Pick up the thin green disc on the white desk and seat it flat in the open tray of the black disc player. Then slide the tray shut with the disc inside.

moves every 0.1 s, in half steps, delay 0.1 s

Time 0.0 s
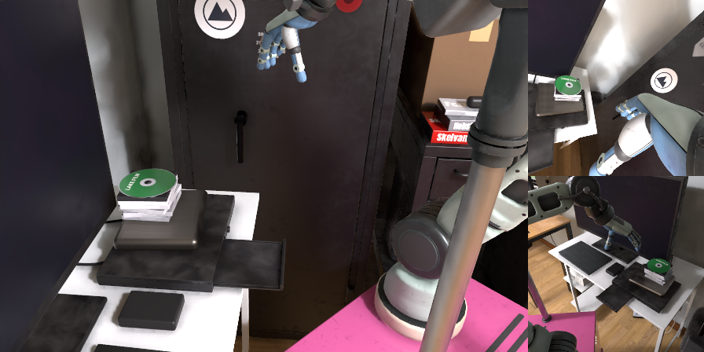C530 R508556439500600500435500576081t513490603i518589604m503590605r489590602l476588586e620532381

hold
R500498500m500499500
Ri498500500m500484499r500491501l500498501
Ri496500500m500463488r500464495l502480506
Ri496500500m501453468r502446473l505455497
Ri497500500m502465463r502457456l506449473
R502500498l503468461
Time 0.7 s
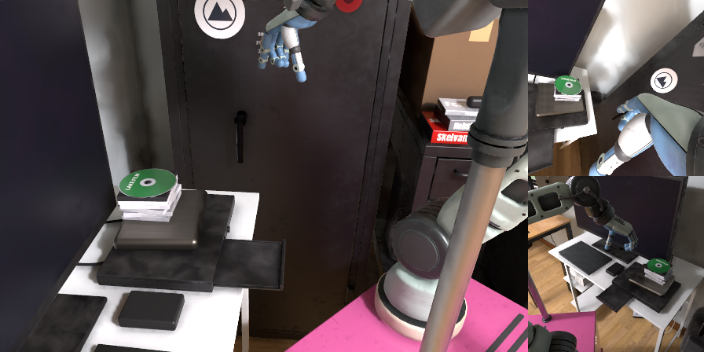C530 R507556439500600500435500576065t513490603i514589604m504545584r490542587l479553589e619532381

Rm501496489l502490471
Rm500499495l500500486
Rm500500496r500501496
Rl500501497e505496511
Rl500500499e513492531
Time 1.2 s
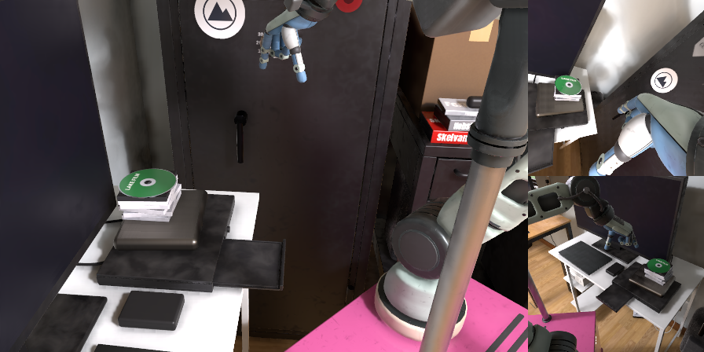C530 R508556439500600500435500576061t513489603i513589604m505536564r491534557l482532551e620532381

Re519490542
Re519490546
Re517490546
Re515490547
R500498498e513492547
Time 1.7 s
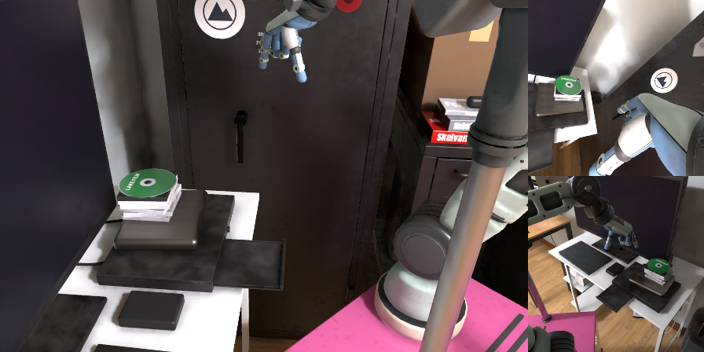C530 R508556439500600500435500576061t513489603i513589604m505536563r491534556l482532550e624530391

Re511492545
Re511492545
R500500498e511494545
Rt500501500e509494545
R488508499502504500500t500508501i500492501
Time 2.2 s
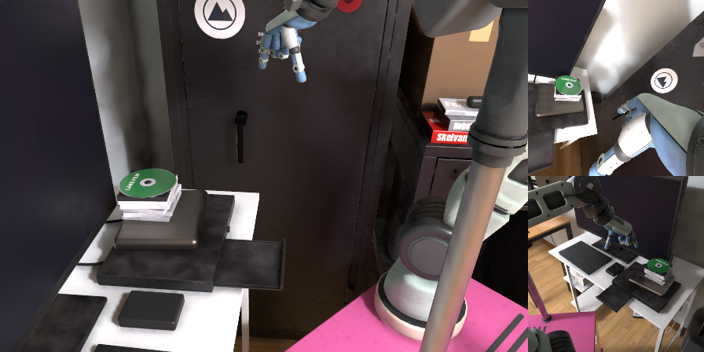C530 R508556439500600500435500576061t513489603i513589604m505536563r491534556l482532550e627528404

R470520501502508500500t500511498i500489497e473488513
R450534501502514500500t500514492i500486490
R436544503502518502500t500513493i500490495r500500499
R426552504504522502500t501517499i501485499m500500498r500500498l501501498
R420556505504524502500t500499498i500499496m500500499r500500499l501500500e410476524
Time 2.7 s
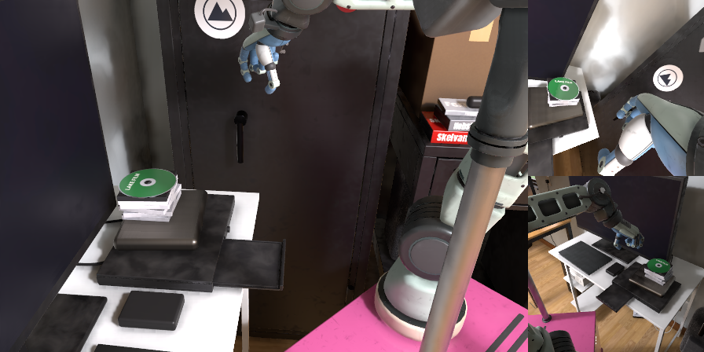C530 R496564440499600502444498583034t513507598i513572598m505536563r491534556l482532550e618524408

R416558503504524502500t500501498i500499499e401478537
R418558503504524504500t500511495i501491497m500500498r500500499l500500499e398482541
R418560505504524504500t499499496i499503499m500500501r500500501l500501500
R418560505504524502500t500504500i500494497m500500499r500500499l500500499
R420562505504524502500t500493496i499506495m500500502r500500501l500500501
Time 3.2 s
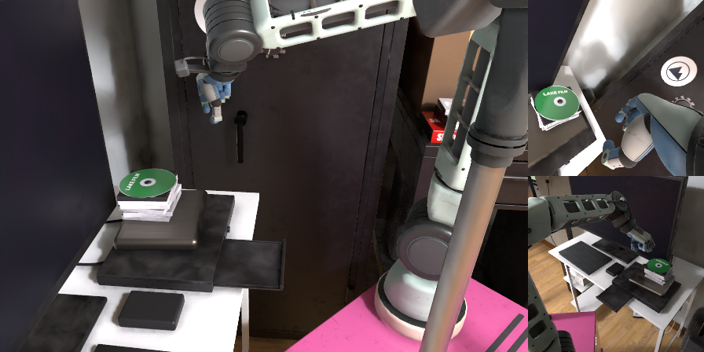C530 R473580442499600506464494593024t513514595i513565596m505536561r491534555l482533549e591519417

R420566503504524502500t500494498i500506498m500500501
R422566503504524502500
R424570504504524502500
R432568503504524504500
R436566503504522502500
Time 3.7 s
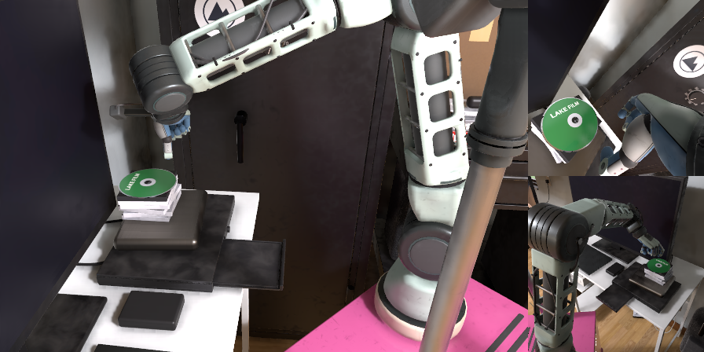C530 R452599443500600510487490599034t513508593i513571593m505536562r491534556l482533550e558522432

R446558502504520502500
R458548503504516502500
R474530501502510502500
hold
R500500498
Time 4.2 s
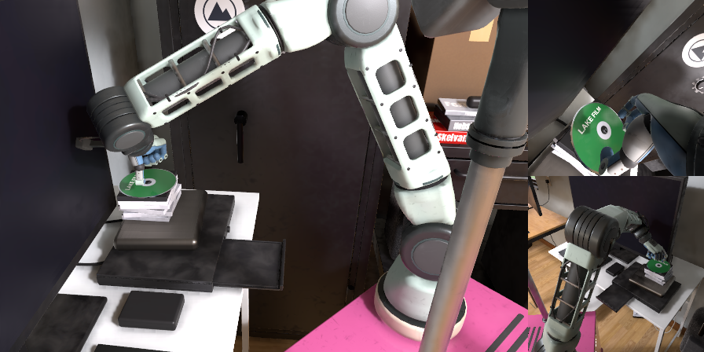C530 R440612444501599512501488599034t513507593i513571594m505536562r491534556l482533550e536531437

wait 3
R502496500
R504494500
hold
hold
R502496498i501499501
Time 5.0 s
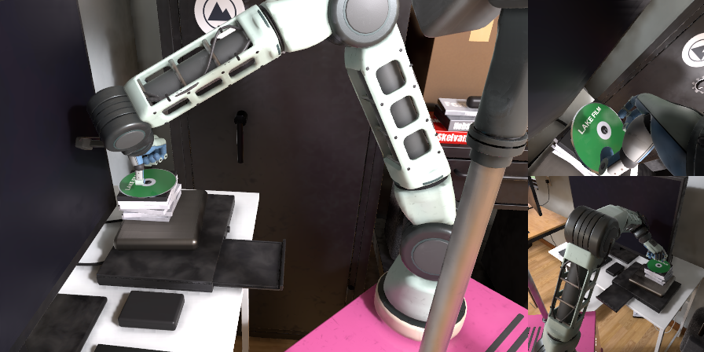C530 R440611444500599512501488599034t513507593i513571593m505536562r491534556l482533550e536531437

Ri505493504
hold
Ri503493504
Ri501493503
Ri500493503
Ri500492502
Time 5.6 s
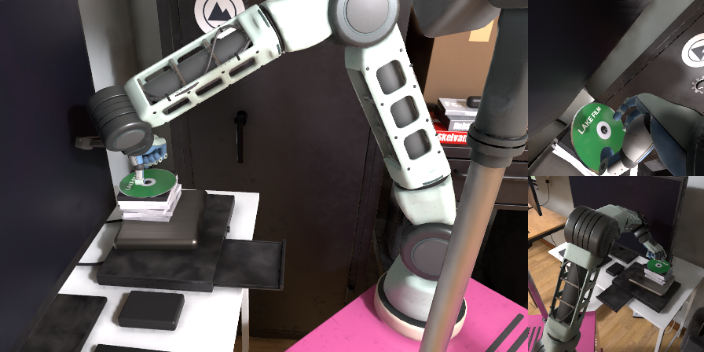C530 R440611444500599512501488599030t513507593i518563599m505536562r491534556l482533550e536530437

Ri500493502
Ri500497502
Ri500500502
Ri500503503
Ri500504502
Ri500503502
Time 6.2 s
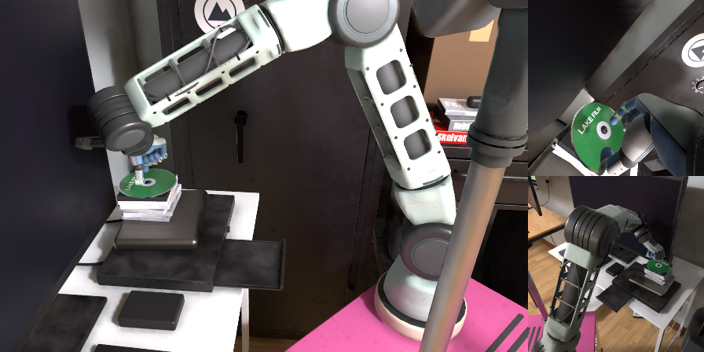C530 R440611444500599512501488599028t513507593i518558605m505536562r491534556l482533550e536530437

R502500498
R504508496
R505516491
R507518489
R505516491
R504514496
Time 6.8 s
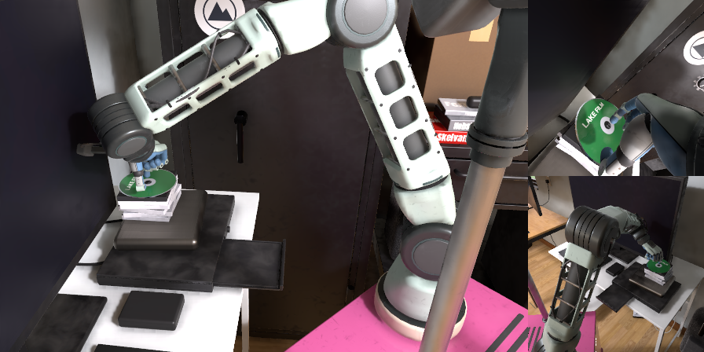C530 R441614443500599512501488599029t512507593i518560606m505536562r491534556l482533550e536531437

R502510498
R502506496
R503502494
R505500487
R506500481i499499499
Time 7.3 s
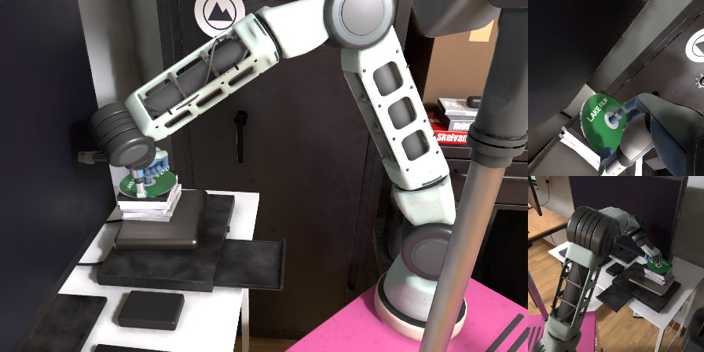C530 R441617442500599513501487599029t512507593i518561606m505536562r491534556l482533550e535531436

R504500479i499498498
R504500481i499496498
R503494490504500500500
R501490494512500501500i500498501
R501490492522500500500i501501501
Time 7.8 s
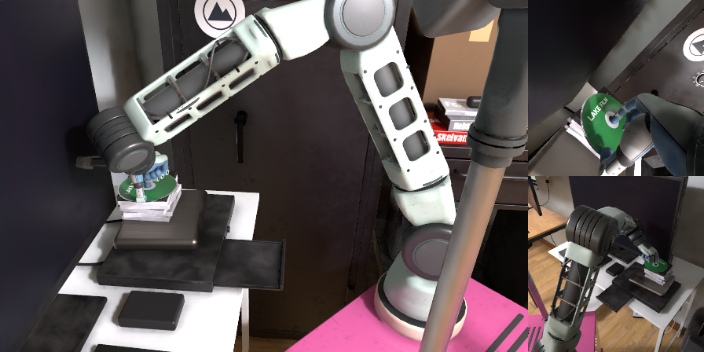C530 R442617438500599514501486599028t513507593i517558604m505536562r491534556l482533550e534531435

R501492488530500499500i501502501
R500492486536500500500
R502492482536500500500
R504496481534500500500
R504496483532500500500
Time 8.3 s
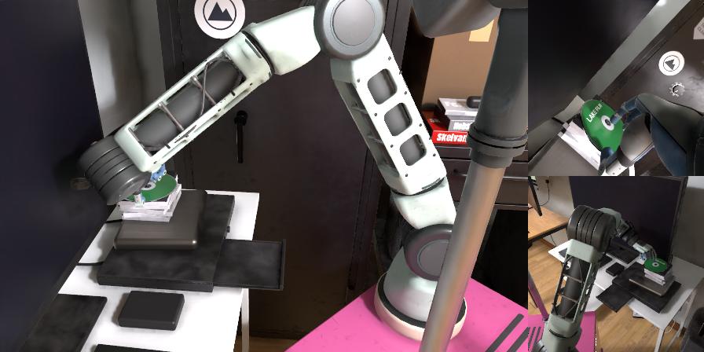C530 R442615435501592540501460592029t513507593i518559605m505536562r491534556l482533550e528534429

R505496489520500500500
R504498496
hold
hold
R502506498506500501500
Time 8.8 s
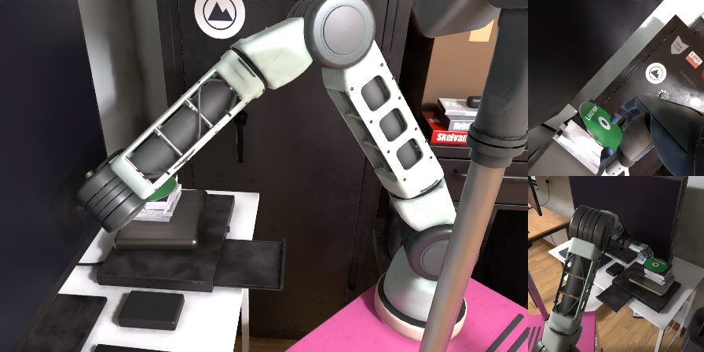C530 R442614434501585553501447585029t512507593i518559605m505536562r491534556l482533550e525536426

R502516498510500501500e482512500
R502518500510498501500e480512502
R503514506508500499500
R503508510506500499500
R502504516504500500500
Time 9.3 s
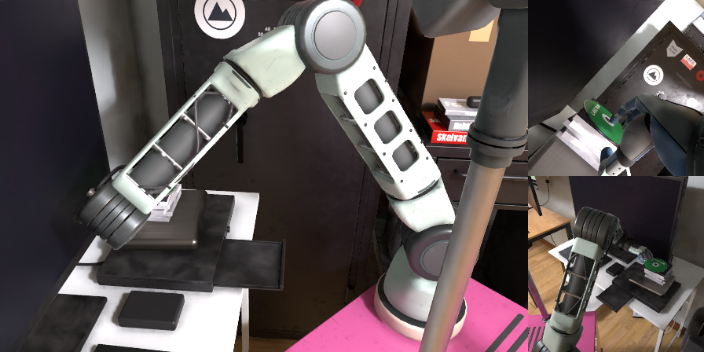C530 R442618434500581559501441581029t512507593i518559605m505536562r491534556l482533550e521538426

R500500518500500500500
R500498516494500501500
R501498510484500502500
R501498506474500501500
R502494504470500501500
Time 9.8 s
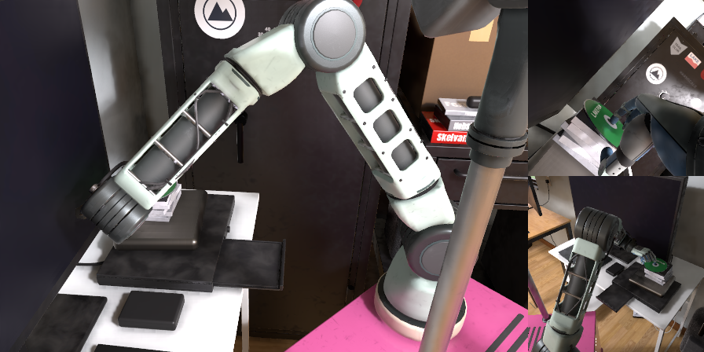C530 R442619438500583556501444583029t512507593i518559605m505536562r491534556l482533550e523538428

R502492504468500501500
R502490502468500500500
R503490506470500499500
R503490506470500501500
R500490504468500501500
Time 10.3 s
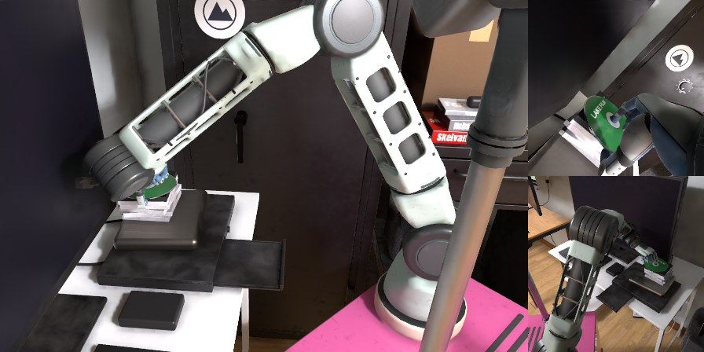C530 R442618438500595530501470595029t512507593i518560605m505536562r491534556l482533550e530533433

R501488506468500500500
R503488506472500501500
R502492502482500502500
hold
hold
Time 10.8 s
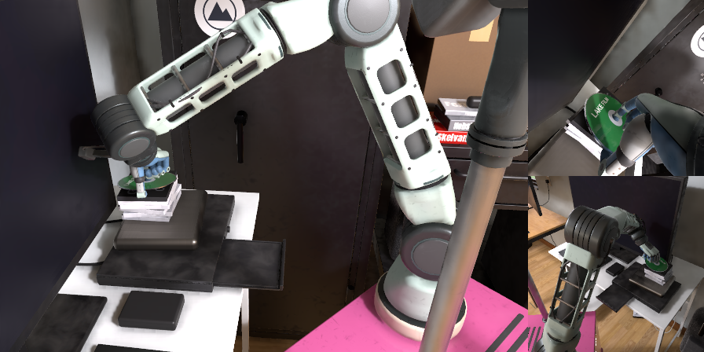C530 R442616439499600505501495600029t512507593i518560605m505536562r491534556l482533550e537530437

R502496500
Ri500494500
Ri500492501
Ri500491500
Ri500489499
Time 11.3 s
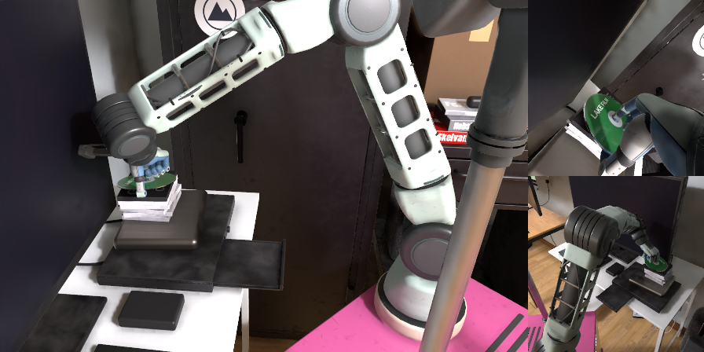C530 R442616439499600504501496600026t512507593i518554606m505536562r491534556l482533550e537530437

Ri499489497
hold
Ri499490496
Ri499488495
Ri499486494
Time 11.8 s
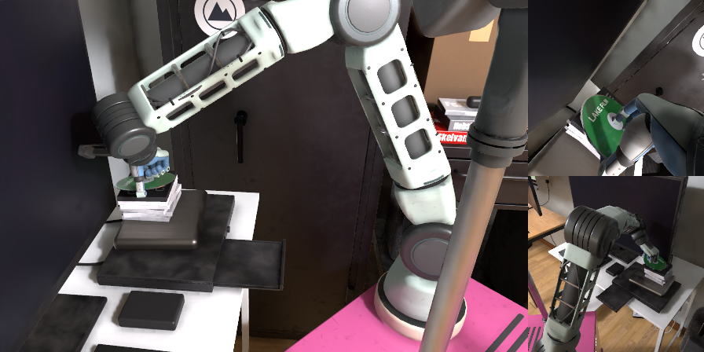C530 R442616439499600505501495600022t512506593i517544604m505536562r491534556l482533550e537530437

Ri500487494
Ri498488494
Ri497489494
hold
R504496498
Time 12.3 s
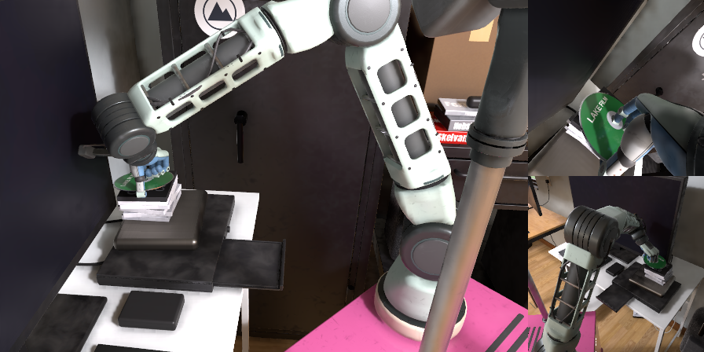C530 R442616439499600505501495600021t512505593i518540603m505536562r491534556l482533550e537530437

R510482495500500498500
R521470492498500498500
R540470483
R559480473496500500500
R577492465496500500500
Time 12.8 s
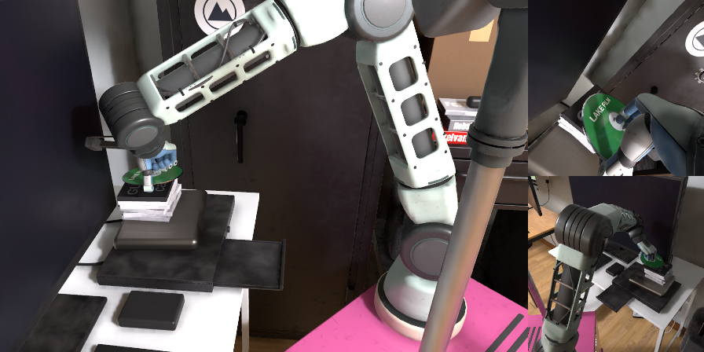C530 R448611436500600503501497600021t512505593i516540602m505536562r491534556l482533550e542528436

R588504460496500500500
R592516458496500498500
R594524460494500499500
R592532460
R588540460496500498500
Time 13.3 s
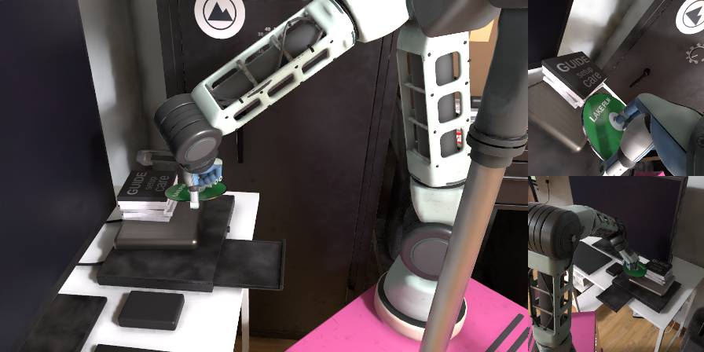C530 R472615426500600499501501600021t512505593i516540602m505536562r491534556l482533550e561521428

R586546460494500499500
R582548463
R569552468496500498500
R557556474496500498500
R538550482496500500500
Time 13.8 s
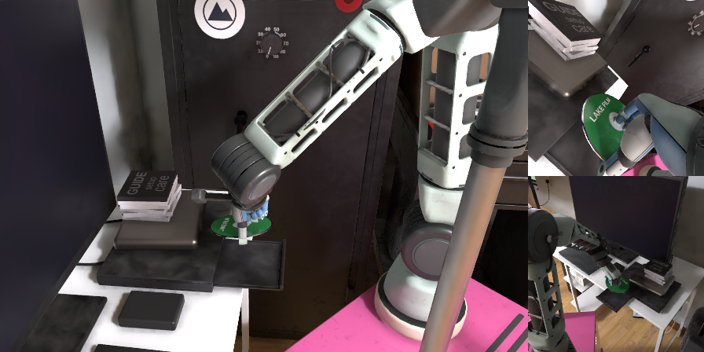C530 R493629416501600495501505600021t512505593i516540602m505536562r491534556l482533550e573519423

R523542489
R510524495498500498500
R504508498
hold
hold
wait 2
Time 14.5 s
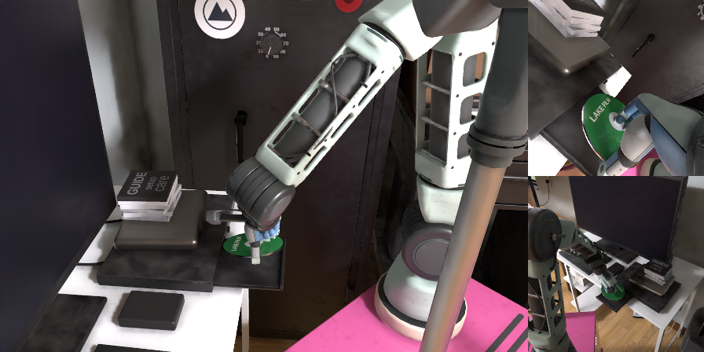C530 R497636414501600493501507600021t512505593i516540602m505536562r491534556l482533550e571520423

R498500500
hold
R500498498
hold
hold
R498512500498500502500
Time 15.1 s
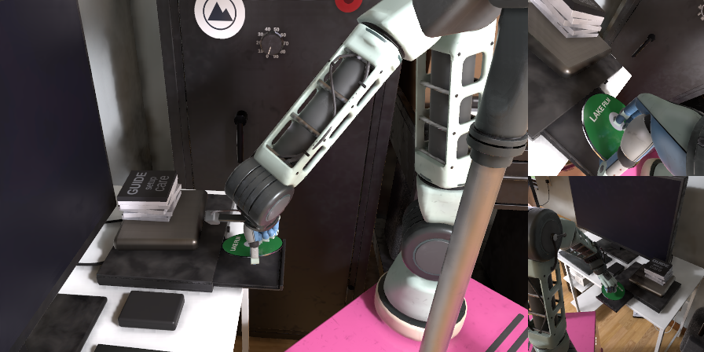C530 R497636414501600493501507600021t512505593i516540602m505536562r491534556l482533550e570520423

R496526502496500502500
R496528502496500502500
R498520500
R500516500
R500514500
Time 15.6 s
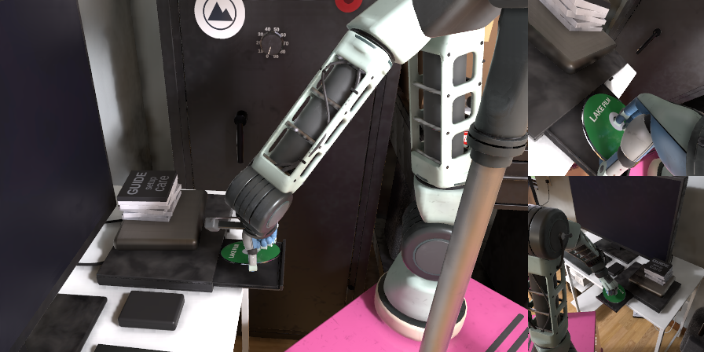C530 R496642415499600491501509600021t512505593i516540602m505536562r491534556l482533550e566520425

hold
hold
R502498498
hold
hold
hold
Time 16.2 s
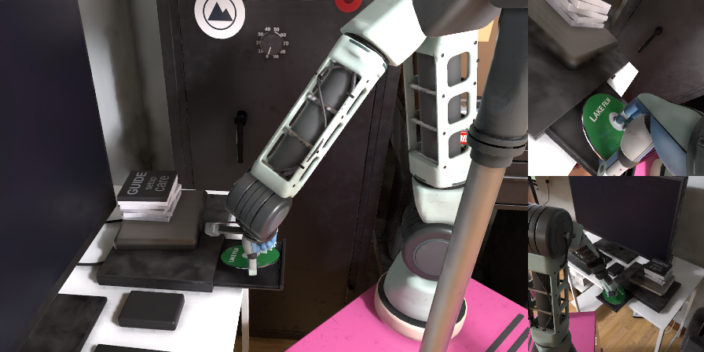C530 R495644415499600491501509600021t512505593i516540602m505536562r491534556l482533550e564521425

Rt498492503i499510502
Rt495494505i500508501
Rt492500504i501508500
Rt494500503i502510501
Rt498498503i501508502
Rt501495503i501508503
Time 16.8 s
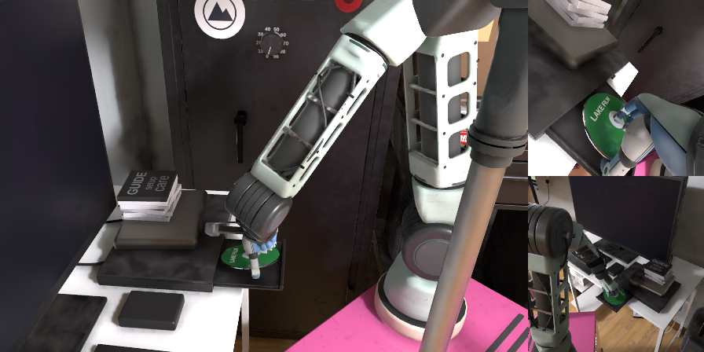C530 R495644415499600491501509600032t505500599i517552604m505536562r491534556l482533550e564521425

Rt501495502i500501501
Rt500494501i500498500
Rt499494501i499496499
Rt500495500
Rt499496500i500499500
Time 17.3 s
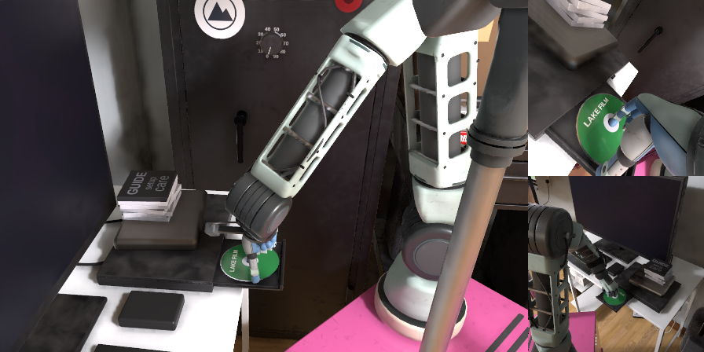C530 R495644415499600491501509600042t505491602i517554605m505536562r491534556l482533550e564521425

Rt499497499i501501500
R500498500
R496500500
R492500501t499499500
R492500501
R492498501
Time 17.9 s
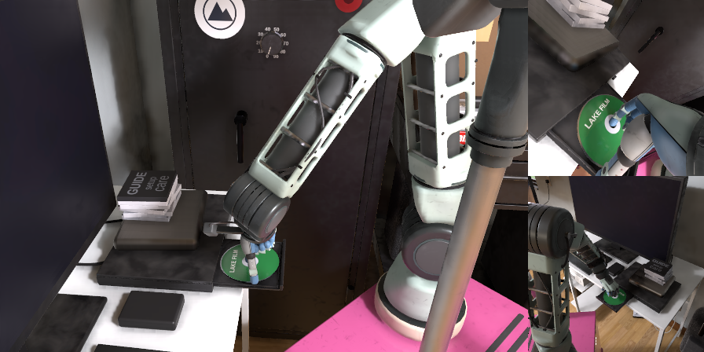C530 R494644415499600491501509600046t504487601i518555605m505536562r491534556l482533550e563521426

R492498501
R492498501
R496494500
R500486500
R508474497502502498500
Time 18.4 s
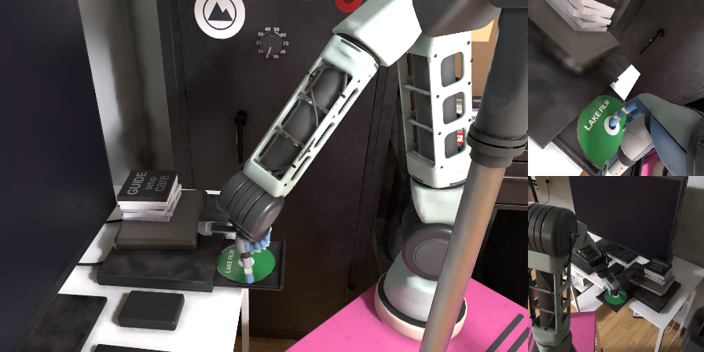C530 R492644415499600491501509600046t504487601i518554605m505536562r491534556l482533550e561521426

R518464496503504494500
R540470496505504489500
R560484493505504489500
R572492492507506489500
R574498492507506489500
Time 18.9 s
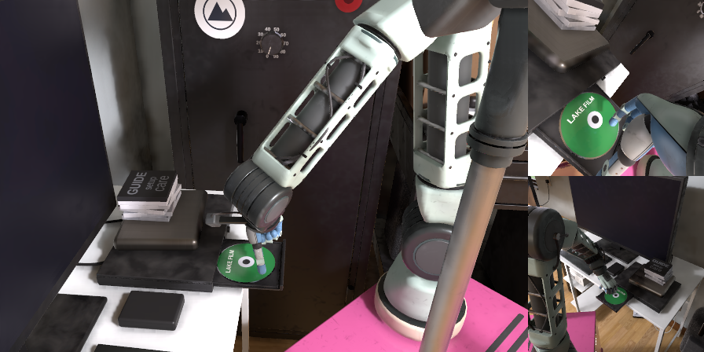C530 R500637414505600494504506600046t504487601i518554605m505536562r491534556l482533550e570520423

R568510493507504487500
R556522494505504489500
R532532497
R510536497
R500522498
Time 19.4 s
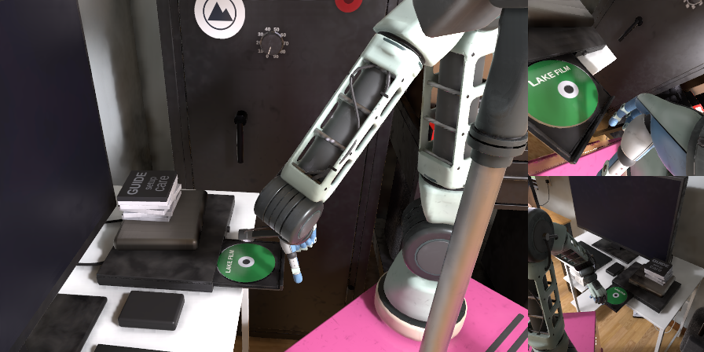C530 R516641413513599498508501600046t504487601i518554605m505536562r491534556l482533550e573519422

hold
R500500500
hold
R498498500
R490498501
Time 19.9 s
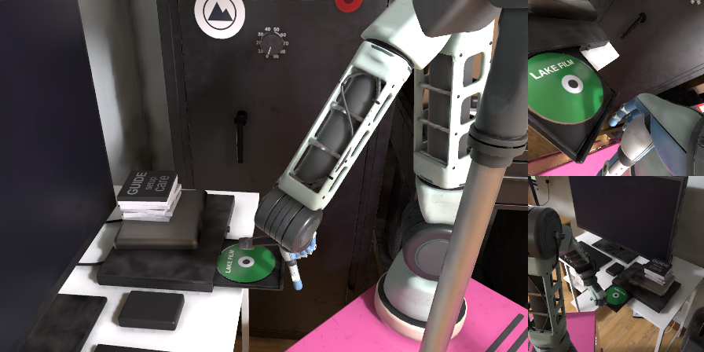C530 R516645413514599498508501600046t504487601i518554605m505536562r491534556l482533550e569520422

R480500502502498502500
R468502501503498506500
R460500502501500508500
R450500503501500508500
R442500504501500510500i501500501
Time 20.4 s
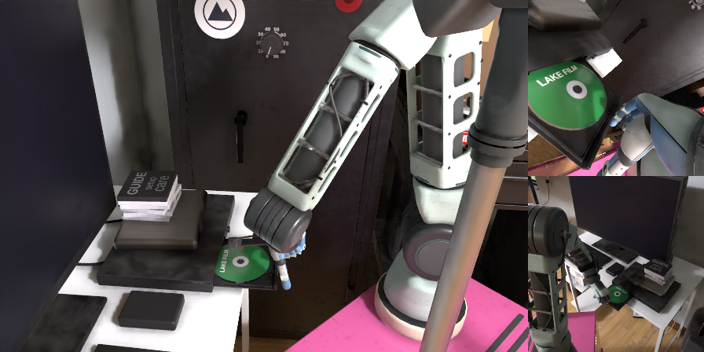C530 R509645414511599499508500600046t504487601i517554605m505536562r491534556l482533550e564521424

R438500503501500512500e458510517
R438500505501500510500
R444500504499500508500i501500501
R452500503499498508500i501500500
R462500502
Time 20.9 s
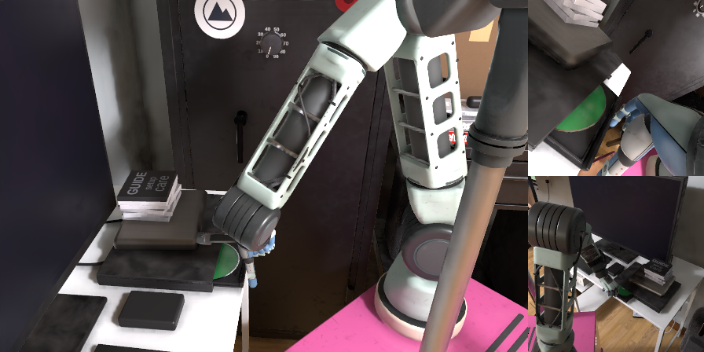C530 R493645415503600500508500600046t504487601i518554606m505536562r491534556l482533550e554523427

R468500501500500502500i501502499
R476500501i501503499
R480500500i501503499
R486498500
R490498501i500502500
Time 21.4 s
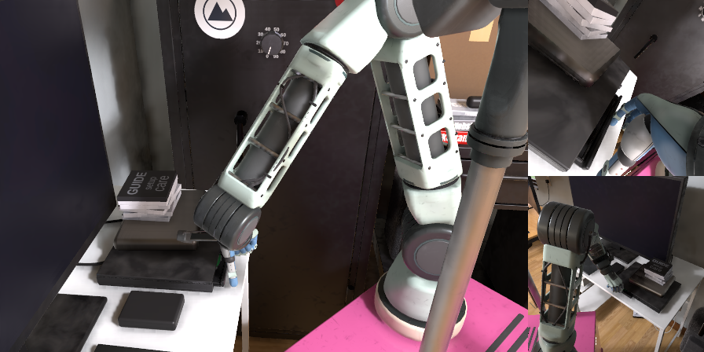C530 R485645416500600500508500600046t504487601i518555605m505536562r491534556l482533550e548525429

R492498501i499501502
R494498501i499498501
R496498500i499496501
R496500500i501498501
R496500498i502499501
